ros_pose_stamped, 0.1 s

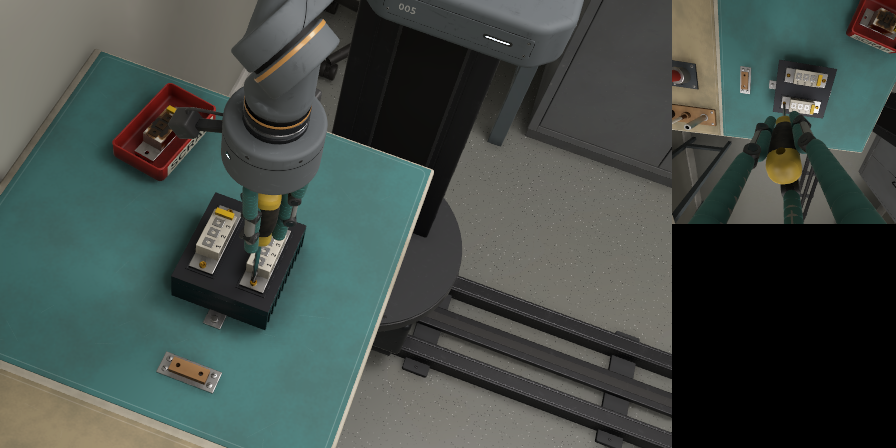R 569 -74 1039, 0 0 -100, -62 -78 0, 28. Base. Camera 1113 77 1915, -55 -7 -83, -33 93 14
pose: {position: {x: 0.5693, y: -0.0744, z: 1.0388}, orientation: {x: 0.944, y: -0.331, z: -0.002, w: 0.002}}
gripper: {position: 0.0283}
base: {forward: 0.0000, left: 0.0000, turn_left: 0.000}

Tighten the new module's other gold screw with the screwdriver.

pose: {position: {x: 0.5690, y: -0.0741, z: 1.0361}, orientation: {x: 0.944, y: -0.331, z: -0.002, w: 0.001}}
gripper: {position: 0.0194}
